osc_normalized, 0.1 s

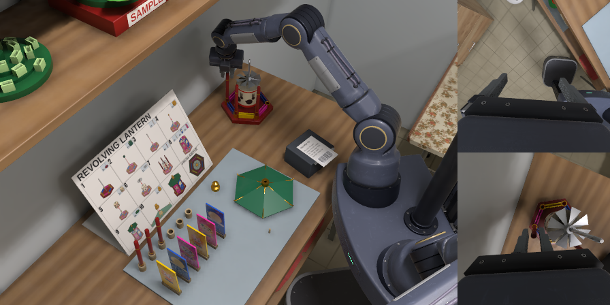R 395 -679 160, -8 -27 -96, -96 29 0, 21. L 373 427 374, 0 0 -100, 0 -100 0, 110. Base. Camera 603 616 1257, -11 -64 -76, -99 15 1

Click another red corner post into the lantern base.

[0.002, -0.003, 0.084, 0.000, 0.000, 0.000, 0.61, 0.000, 0.000, 0.000, 0.000, 0.000, 0.000, -1.00, 0.000, 0.000, 0.000]
